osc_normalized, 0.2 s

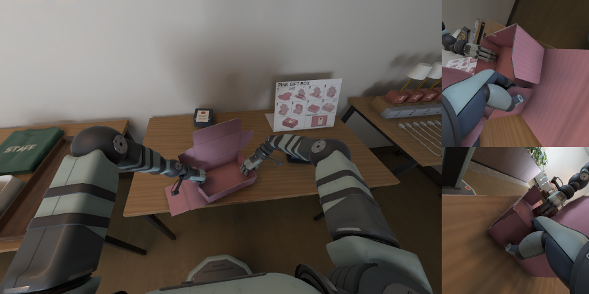R 524 -199 828, -1 6 -100, -31 95 6, 9, tips 15 30 103, 17 51 104, 3 52 104, -11 54 102. L 502 52 834, 23 6 -97, -3 100 6, 0, tips 12 -33 103, 17 -42 104, 5 -41 104, -10 -45 100. Base. Camera 129 -11 1518, 65 -7 -76, -11 -99 0

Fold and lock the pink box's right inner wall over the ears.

[0.000, 0.000, 0.000, 0.000, 0.000, 0.000, 1.00, 0.005, 0.044, -0.033, -0.001, -0.022, -0.012, 0.001, -0.018, -0.005, 0.000, -0.008, -0.003, 0.000, 0.000, 0.000, 0.000, 0.000, 0.000, 1.00, 0.000, 0.000, 0.000, 0.000, 0.000, 0.000, 0.000, 0.000, 0.000, 0.000, 0.000, 0.000, 0.000, 0.000, 0.000]
